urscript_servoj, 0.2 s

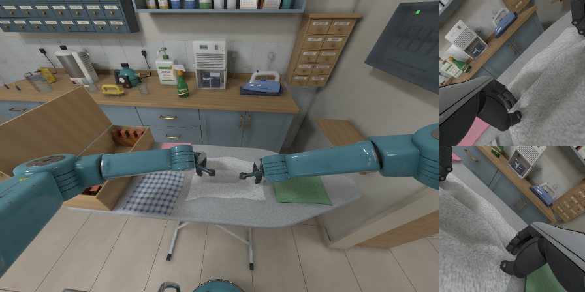R joints 97 27 -120 107 40 -64 104, 504 -109 894, 0 0 -100, 100 -4 0, 22, tips 16 28 124, 21 64 125, 4 67 125. L joints 70 36 -86 106 31 -74 76, 512 122 893, 0 0 -100, -100 3 0, 16, tips 16 -35 122, 21 -65 124, 4 -68 124. Torso joints 337. Base. Head 6 43. Camera 140 8 1398, 73 7 -68, 10 -99 0
servoj([1.6905, 0.4703, -2.0966, 1.8666, 0.6941, -1.1230, 1.8115]) # right
rq_move(196) # right
set_thumb([0.016, 0.028, 0.124]) # right
set_index([0.021, 0.064, 0.125]) # right
set_middle([0.004, 0.067, 0.125]) # right
servoj([1.2135, 0.6240, -1.4926, 1.8566, 0.5355, -1.2872, 1.3194]) # left
rq_move(213) # left
set_thumb([0.016, -0.035, 0.122]) # left
set_index([0.021, -0.065, 0.124]) # left
set_middle([0.004, -0.068, 0.124]) # left
set_torso([0.337])
set_base([0.000, 0.000, 0.0000])
set_head([0.1007, 0.7516])

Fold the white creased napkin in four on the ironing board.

servoj([1.6877, 0.4690, -2.0976, 1.8618, 0.6950, -1.1198, 1.8099]) # right
rq_move(188) # right
set_thumb([0.016, 0.026, 0.124]) # right
set_index([0.021, 0.066, 0.125]) # right
set_middle([0.004, 0.068, 0.125]) # right
servoj([1.2135, 0.6230, -1.4926, 1.8530, 0.5376, -1.2854, 1.3178]) # left
rq_move(174) # left
set_thumb([0.016, -0.024, 0.125]) # left
set_index([0.021, -0.070, 0.126]) # left
set_middle([0.004, -0.070, 0.126]) # left
